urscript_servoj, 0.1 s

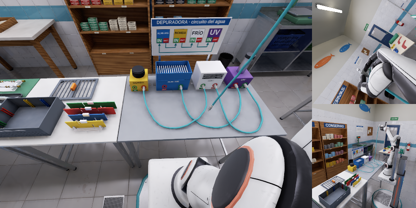R joints 39 -19 69 -19 38 92, 455 -292 921, 98 -11 16, -12 -99 1, 3, tips 26 48 154, 27 82 156, 9 64 89, -15 61 80, -31 59 72. Torso joints 478. Base. Head -2 52. Camera 15 153 688, 62 -2 -79, -3 -100 0
servoj([0.6805, -0.3312, 1.1979, -0.3288, 0.6639, 1.6124])
rq_move(249)
set_thumb([0.026, 0.048, 0.154])
set_index([0.027, 0.082, 0.156])
set_middle([0.009, 0.064, 0.089])
set_ring([-0.015, 0.061, 0.080])
set_little([-0.031, 0.059, 0.072])
set_torso([0.478])
set_base([0.000, 0.000, 0.0000])
set_head([-0.0349, 0.9067])

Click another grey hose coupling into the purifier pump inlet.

servoj([0.7501, -0.2512, 1.1438, -0.4124, 0.6420, 1.7028])
rq_move(255)
set_thumb([0.027, 0.062, 0.148])
set_index([0.029, 0.068, 0.149])
set_ring([-0.015, 0.061, 0.079])
set_little([-0.030, 0.059, 0.073])
set_base([0.000, 0.000, 0.0001])
set_head([-0.0332, 0.9081])
